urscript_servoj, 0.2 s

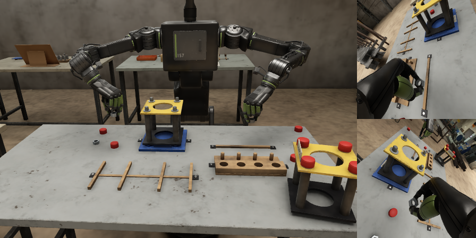R joints 71 57 -67 80 111 -77 -64, 504 -289 961, 0 -1 -100, 14 99 0, 10, tips 15 28 124, 16 62 125, 7 45 62, -10 43 56, -22 41 51. L joints 59 68 -66 105 94 -54 -29, 460 260 917, 0 0 -100, -54 84 0, 9, tips 15 -30 124, 16 -63 125, 7 -45 63, -10 -42 56, -22 -41 51. Torso joints 432. Base. Camera 1504 53 1359, -92 -8 -39, -7 100 -3
servoj([1.2351, 0.9957, -1.1623, 1.3925, 1.9376, -1.3516, -1.1174]) # right
rq_move(229) # right
set_thumb([0.015, 0.028, 0.124]) # right
set_index([0.016, 0.062, 0.125]) # right
set_middle([0.007, 0.045, 0.062]) # right
set_ring([-0.010, 0.043, 0.056]) # right
set_little([-0.022, 0.041, 0.051]) # right
servoj([1.0274, 1.1821, -1.1464, 1.8256, 1.6433, -0.9507, -0.4983]) # left
rq_move(231) # left
set_thumb([0.015, -0.030, 0.124]) # left
set_index([0.016, -0.063, 0.125]) # left
set_middle([0.007, -0.045, 0.063]) # left
set_ring([-0.010, -0.042, 0.056]) # left
set_little([-0.022, -0.041, 0.051]) # left
set_torso([0.432])
set_base([0.000, 0.000, 0.0000])

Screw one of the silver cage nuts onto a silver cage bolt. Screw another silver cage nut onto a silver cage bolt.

servoj([1.2963, 0.8886, -1.1578, 1.4044, 1.9425, -1.4493, -1.1279]) # right
rq_move(255) # right
set_thumb([0.017, 0.045, 0.119]) # right
set_index([0.018, 0.046, 0.119]) # right
set_ring([-0.010, 0.043, 0.055]) # right
set_little([-0.021, 0.040, 0.051]) # right
servoj([1.0996, 1.1340, -1.1805, 1.9502, 1.5333, -0.9689, -0.2615]) # left
rq_move(255) # left
set_thumb([0.016, -0.047, 0.119]) # left
set_index([0.018, -0.047, 0.119]) # left
set_ring([-0.011, -0.042, 0.056]) # left
set_little([-0.021, -0.041, 0.051]) # left
set_base([0.000, 0.000, 0.0001])
